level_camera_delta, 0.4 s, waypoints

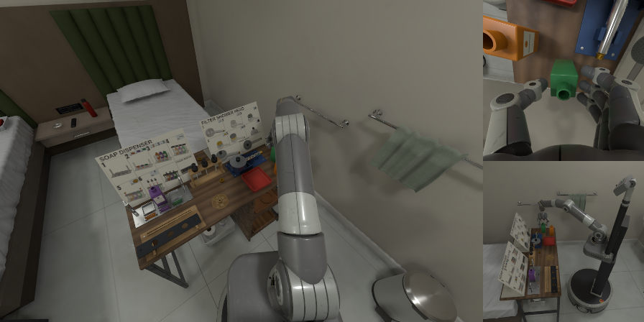R 223 712 773, 0 100 0, -67 0 74, 59, tips 0 -42 176, 30 40 178, 0 40 178, -30 40 178. Base. Camera 823, 0 74 68, 100 0 0

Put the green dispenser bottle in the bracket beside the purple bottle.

R500500500500500500485t500508500i500491500m500491500r500491500 B500500500
